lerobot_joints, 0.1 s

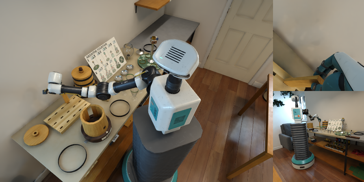R joints 56 21 47 -19 -83 27, 585 -533 988, -26 -14 -95, 64 -76 -6, 9, tips 15 34 125, 21 59 125, 4 59 126, -10 40 66, -22 39 60. Torso joints 378. Base. Camera 326 397 1857, -24 -63 -74, -94 33 3
{"j1.pos": 56.1, "j2.pos": 20.9, "j3.pos": 46.8, "j4.pos": -18.9, "j5.pos": -82.7, "j6.pos": 27.5, "grip.pos": 10, "thumb_x.pos": 15.3, "thumb_y.pos": 34.3, "thumb_z.pos": 124.6, "index_x.pos": 20.7, "index_y.pos": 58.6, "index_z.pos": 125.3, "middle_x.pos": 4.5, "middle_y.pos": 58.7, "middle_z.pos": 125.6, "ring_x.pos": -9.7, "ring_y.pos": 40.3, "ring_z.pos": 66.0, "little_x.pos": -21.7, "little_y.pos": 38.9, "little_z.pos": 59.9, "t1.pos": 377.7, "forward.pos": 0.0, "left.pos": 0.0, "turn_left.pos": 0.0}

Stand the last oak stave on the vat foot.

{"j1.pos": 54.0, "j2.pos": 22.2, "j3.pos": 56.4, "j4.pos": -14.7, "j5.pos": -86.9, "j6.pos": 19.4, "grip.pos": 0, "thumb_x.pos": 15.0, "thumb_y.pos": 46.5, "thumb_z.pos": 121.0, "index_x.pos": 21.1, "index_y.pos": 53.1, "index_z.pos": 123.5, "middle_x.pos": 4.7, "middle_y.pos": 54.2, "middle_z.pos": 123.7, "ring_x.pos": -9.7, "ring_y.pos": 40.3, "ring_z.pos": 66.0, "little_x.pos": -21.5, "little_y.pos": 38.9, "little_z.pos": 59.3, "t1.pos": 377.7, "forward.pos": -0.1, "left.pos": -0.1, "turn_left.pos": 0.0}
